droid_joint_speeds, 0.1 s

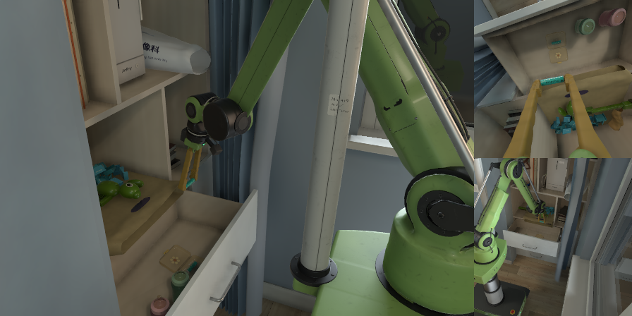R joints -67 40 150 4 76 -19, 306 661 327, 2 25 -97, -100 7 -1, 49. Torso joints 332. Camera -593 135 950, 82 33 -47, 38 -92 1

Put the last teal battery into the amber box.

[-0.08, 0.44, 0.30, -0.13, 0.33, 0.14, 0.55, 0.000]
